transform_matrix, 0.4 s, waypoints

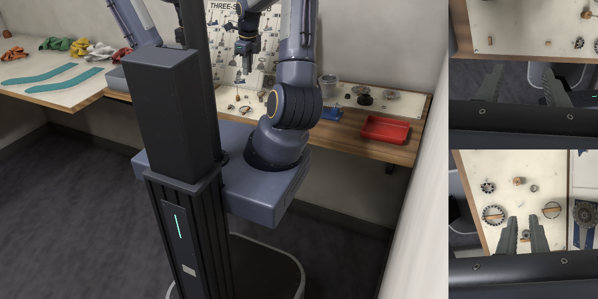R 401 114 977, 0 9 -100, 100 -4 0, 15. L 326 292 1017, 0 0 -100, -4 -100 0, 50. Base. Camera -661 -476 1501, 67 46 -58, 51 -86 -9
right matrix: 0.044 0.999 0.003 0.401 0.995 -0.045 0.090 0.114 0.090 -0.001 -0.996 0.977; gripper: 0.015
left matrix: 0.999 -0.044 0.002 0.326 -0.044 -0.999 -0.001 0.292 0.002 0.001 -1.000 1.017; gripper: 0.050
base: 0.000 0.000 0.000

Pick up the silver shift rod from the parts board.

right matrix: -0.003 1.000 0.000 0.394 0.994 0.003 0.106 0.159 0.106 0.001 -0.994 0.940
left matrix: 1.000 -0.002 0.001 0.324 -0.002 -1.000 -0.003 0.300 0.001 0.003 -1.000 1.016
